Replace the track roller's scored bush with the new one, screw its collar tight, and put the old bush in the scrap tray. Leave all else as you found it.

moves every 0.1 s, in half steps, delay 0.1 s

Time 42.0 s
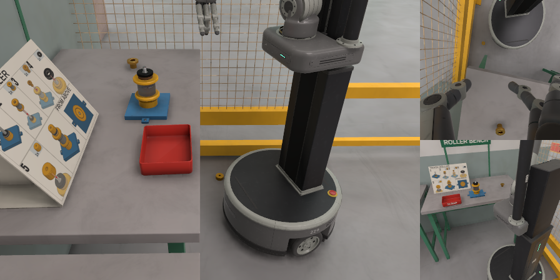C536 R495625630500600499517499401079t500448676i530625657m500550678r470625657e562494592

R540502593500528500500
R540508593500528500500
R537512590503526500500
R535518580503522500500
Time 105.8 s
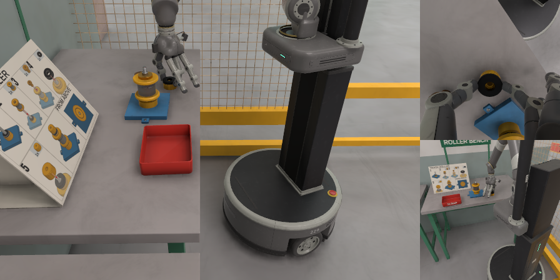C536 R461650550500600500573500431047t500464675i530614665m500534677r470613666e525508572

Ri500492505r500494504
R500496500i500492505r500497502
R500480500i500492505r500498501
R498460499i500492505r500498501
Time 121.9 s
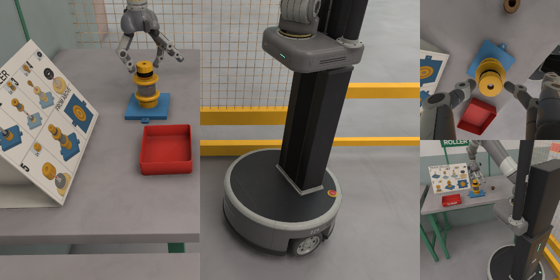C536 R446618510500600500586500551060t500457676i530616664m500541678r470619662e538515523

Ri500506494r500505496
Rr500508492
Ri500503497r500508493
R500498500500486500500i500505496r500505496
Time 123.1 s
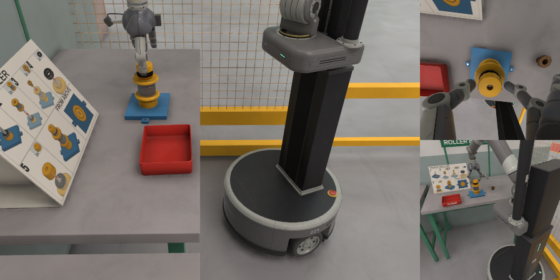C536 R446618511500600500480500598060t500457676i530625657m500541678r470625657e535511534

R500498500500396500500
R500498500500398500500
R500500500501398498500
R500500500501398498500
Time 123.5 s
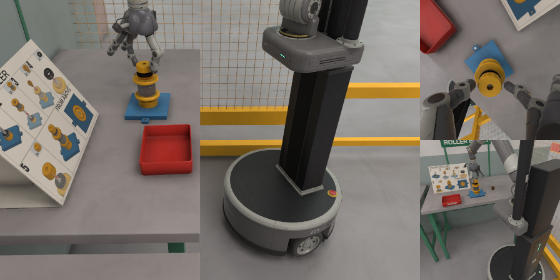C536 R446618511499600500421499561060t500457676i530625657m500541678r470625657e533509540

R500500500498396499500
R499500502498396499500
R499500502500396500500
R500500500500398500500
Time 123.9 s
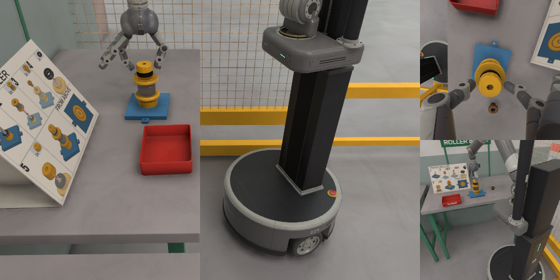C536 R446618511500600500403500475060t500457676i530625657m500541678r470625657e530509546

R502500501500398500500
R500500500500398500500
R500500500500396500500
R500500500500396500500
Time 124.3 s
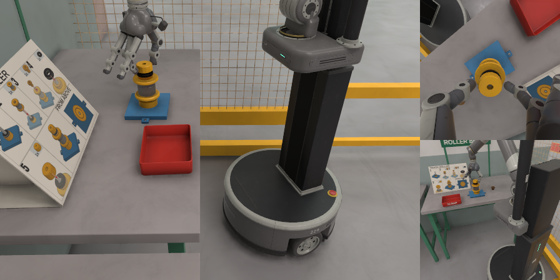C536 R446618511500600500450500413060t500457676i530625657m500541678r470625657e528509550

R500500500500398500500
R499500502500398500500
R499500502502396501500
R500500500502396501500
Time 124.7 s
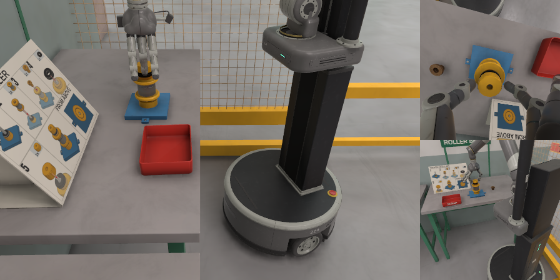C536 R446618511500600500528500404060t500457676i530625657m500541678r470625657e525509555

R501500498501398498500
R500500500501398498500t500505500m500495500
R499500502500398500500t500507500m500493500
R500500500500402500500t500507499i500498502m500490498r500498502
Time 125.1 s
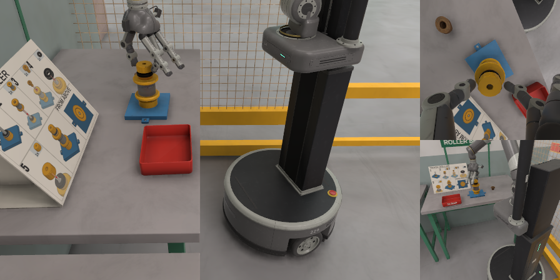C536 R446618511500600500589500453059t500458676i530625657m500540678r470625657e523510560

R500500500500436500500t500505500i500499500m500495500r500499500
Rt500501500m500501500
Rt500508499i500498501m500488498r500499501
Rt500516496i500498502m500473492r500498502
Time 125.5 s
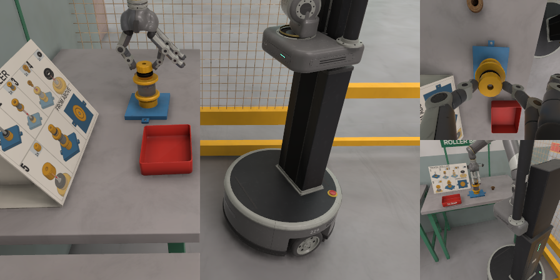C536 R446618511500600500600500500049t500463676i530622660m500536678r470622660e522511563

R500500500500506500500t500522493i500496503m500464487r500495504
R500500500500538500500i500494504r500492507
R500500500500578500500t500523493i500493505m500465487r500491507
R500500500500598500500i500492505r500493505
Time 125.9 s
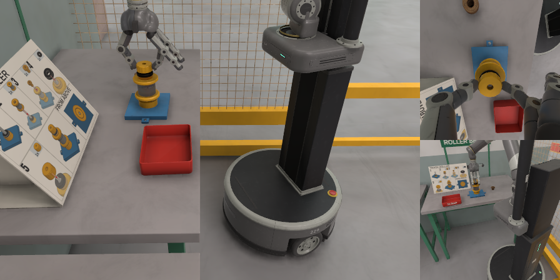C536 R446618511500600500599500487045t500465675i530615665m500533677r470617664e522511562

R500498500500600500500i500492505r500495504
R500498500500602500500i500492505
R500500500500602500500i500492505r500498501
R500500500500600500500i500493504
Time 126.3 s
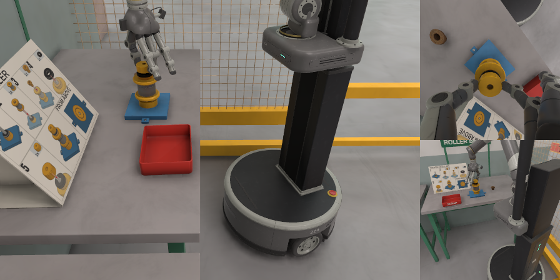C536 R446618511500600500562500422045t500465675i530606671m500533677r470609669e524510557

R500498500500602500500
R500498500500604500500
R500500500500604500500i500498501
R500500500502606501500
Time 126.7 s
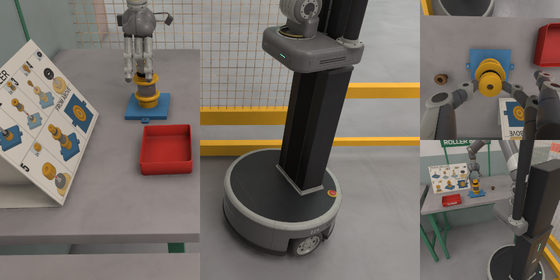C536 R446618511500600500488500401045t500465675i530600675m500533677r470603673e526509553

R500498500502604501500
R500498500499604502500
R500500500499606502500
R500500500500606500500
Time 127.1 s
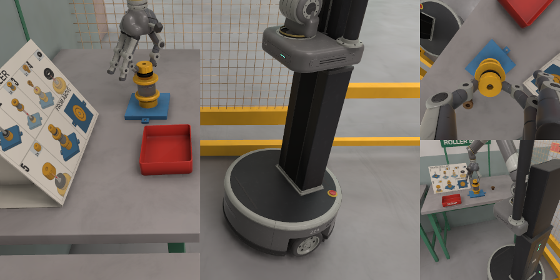C536 R446618511500600500420500440045t500465675i530598675m500533677r470603673e529509548

R500498500500604500500
R500498500500604500500
R500500500500604500500
R500500500500604500500
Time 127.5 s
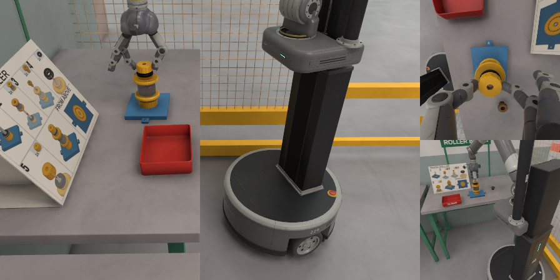C536 R446618511500600500402500518045t500465675i530598675m500533677r470603673e531509543

R500498500500606500500
R500498500500606500500
R500500500500604500500
R500498500500604500500
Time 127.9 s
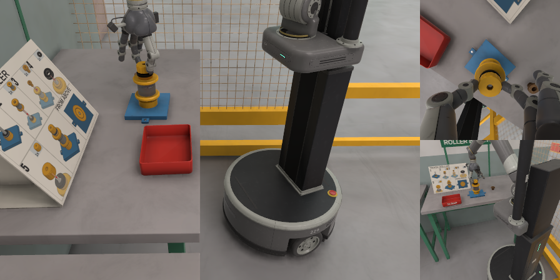C536 R446618511500600500445500584045t500465675i530598675m500533677r470603673e533510538

R500498500502606501500
R500500500502606501500t500513497i500499500m500480494r500503498
R500500500500608500500t500501500i500499500m500498500r500501500
R500498500500574500500t500499500i500501500m500501500
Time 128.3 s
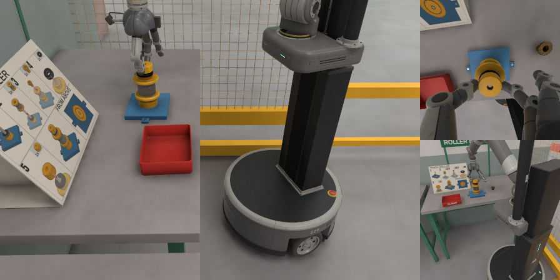C536 R446618511500600500523500597045t500465675i530598675m500533678r470603674e535512531

R500500500500488500500t500497500i500501500m500502500
R500500503500416500500t500496500m500502500
R500500503500392500500t500494500i500506497m500504500r500505497
R500500500500392500500i500514491m500505500r500513491
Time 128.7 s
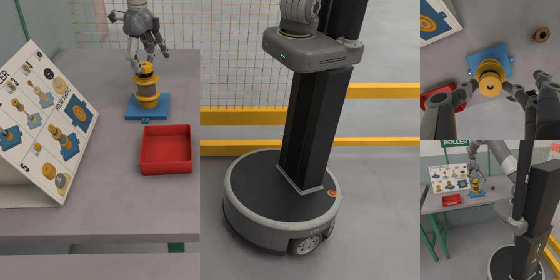C536 R446618511500600500525500597051t500462675i530599675m500536678r470603673e535512531

R501500498500394500500i500519487m500504500r500516488
R500498500500396500500i500517488r500513490
R499498502500396500500i500513490r500510492
R500500500500396500500r500506495
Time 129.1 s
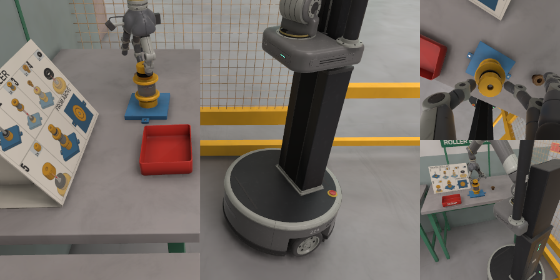C536 R446618511500600500446499584059t500458675i530616664m500541678r470618663e533510538

R500500500500394500500i500504496r500504497
R500500500500394500500
R500500500501396498500
R500500500501396498500r500501499
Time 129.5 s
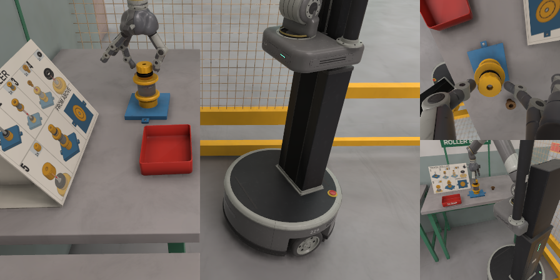C536 R446618511499600500402499517060t500458675i530624658m500541678r470624658e531509543

R500500500498396499500
R500500503498396499500
R500498503500396500500
R500500500500396500500
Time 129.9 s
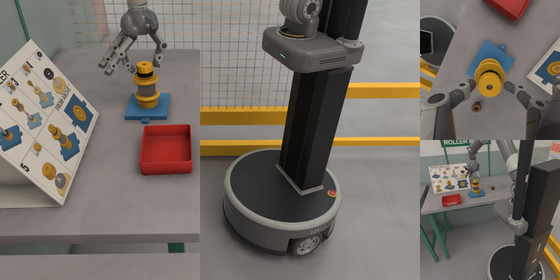C536 R446618511500600500419500441060t500458675i530624657m500541678r470624657e528509549

R501500498500396500500
R500500500500396500500
R500500500500396500500
R500500500500396500500
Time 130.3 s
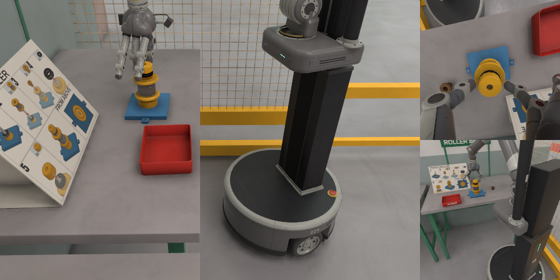C536 R446618511500600500488500401060t500458675i530624657m500541678r470624657e526509553

R500500500500398500500
R499500502502400501500
R499500502502400501500
R500500500501400498500t500504500m500496500
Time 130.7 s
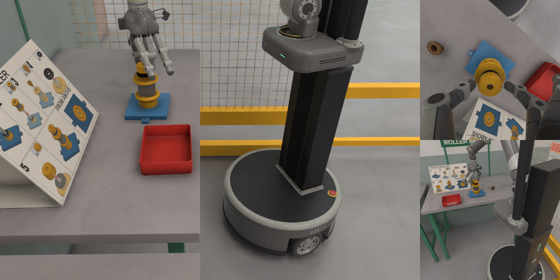C536 R446618511499600500563500422060t500458675i530624657m500541678r470624657e524510558

R500500500501402498500t500510500m500489500
R498500499500402500500t500505500i500499502m500491499r500498501
R501500498500432500500i500501500m500497500r500500499
R500500500500472500500t500503500m500495499r500501500
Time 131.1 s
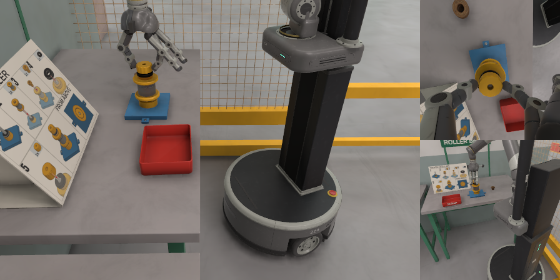C536 R446618511500600500599500488048t500463676i530624657m500535678r470624658e522511562

Rt500512497i500495504m500481495r500497503
Rt500521494i500493506m500469489r500495504
R500500503500504500500t500523493i500491507m500465487r500492506
R499500502500532500500t500523493i500494505m500465487r500492506
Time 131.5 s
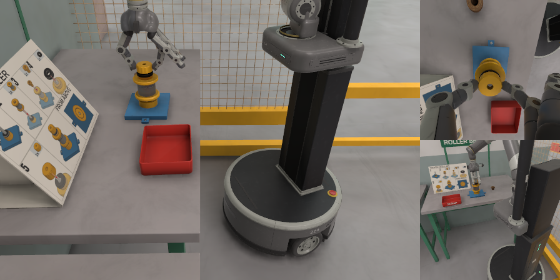C536 R446618511500600500600500500046t500464675i530618663m500533678r470621660e521511563

R499500502500572500500i500495503r500492506
R502498501500596500500i500498502r500492505
R502498501500602500500i500498501r500492505
R502500501500602500500i500494504r500492505
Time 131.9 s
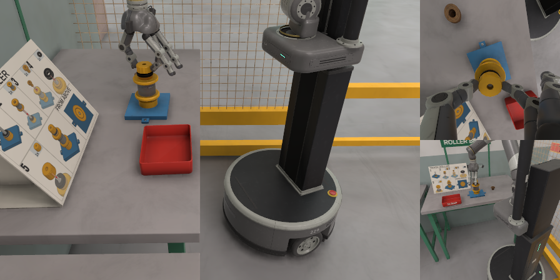C536 R446618511500600500590500455045t500465675i530609669m500533677r470612667e523510560

R502500501500600500500r500493504
R502498501500600500500i500495503r500493504
R502498501500602500500r500493504
R502500501500604500500
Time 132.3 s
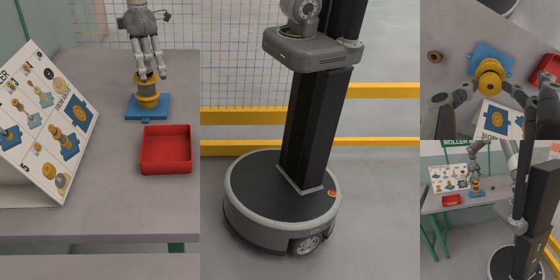C536 R446618511500600500532500405045t500465675i530604672m500533677r470603672e525510556

R501500498500606500500i500498501r500494503
R501498498500606500500
R501498498500604500500
R501500498499604502500
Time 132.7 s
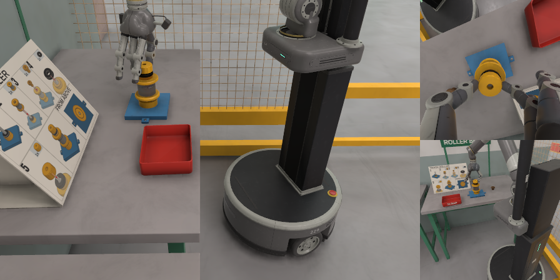C536 R446618511500600500453500412045t500465675i530602673m500533677r470596675e527509551

R501498498499604502500i500498501
R501498498500606500500
R501500498500606500500
R500498497500604500500
